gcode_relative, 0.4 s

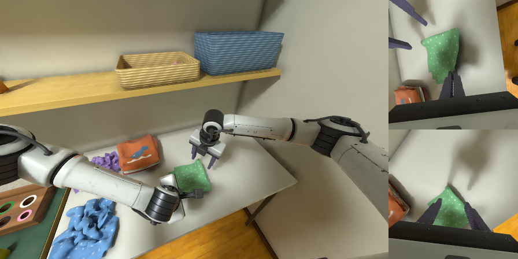R 498 -126 886, 18 6 -98, -67 -72 -16, 72. L 405 -4 831, 47 -13 -88, -88 -13 -45, 4. Base. Head -12 40. Camera 153 -18 1378, 75 -16 -64, -21 -98 0

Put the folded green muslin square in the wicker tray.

T1 G91 G1 X-28.5 Y-15.5 Z3.3 A6.7 B1.0 C-11.7 S64.4
T2 G91 G1 X4.1 Y0.8 Z6.9 A0.0 B0.0 C0.0 S1.2
